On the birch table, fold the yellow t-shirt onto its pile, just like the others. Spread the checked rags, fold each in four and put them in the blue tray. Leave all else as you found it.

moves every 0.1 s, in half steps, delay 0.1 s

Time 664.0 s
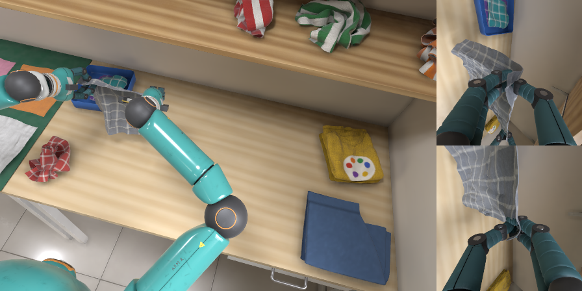C558 R468675402503566575514426565000t500499644i512503647m488504648e515658306 L414675414530566569514426566000t500504645i512498646m488497647e328663359

hold
hold
hold
hold
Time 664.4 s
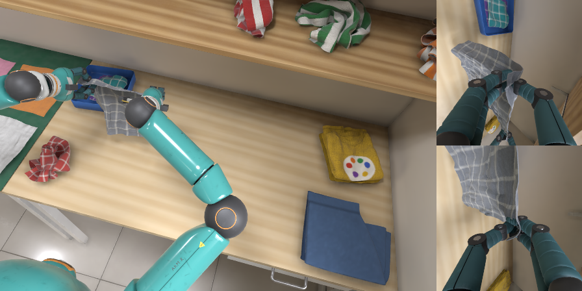C558 R468675402503566575514426565000t500499644i512503647m488504648e515658306 L414675414530566569514426566000t500504645i512498646m488497647e328663359

hold
hold
hold
hold
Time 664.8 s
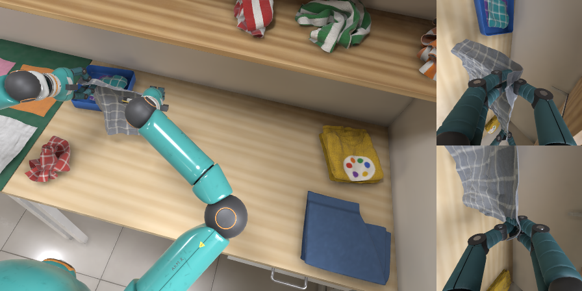C558 R468675402503566575514426565000t500499644i512503647m488504648e515658306 L414675414530566569514426566000t500504645i512498646m488497647e328663359

hold
hold
hold
hold
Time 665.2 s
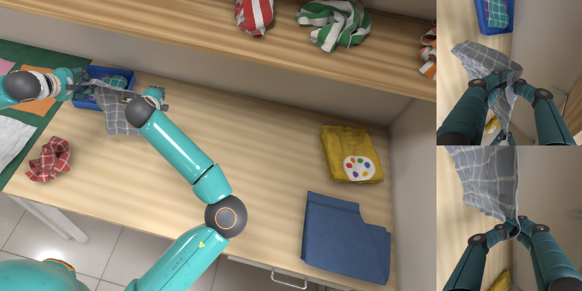C558 R468675402503566575514426565000t500499644i512503647m488504648e515658306 L414675414530566569514426566000t500504645i512498646m488497647e328663359

hold
hold
hold
hold
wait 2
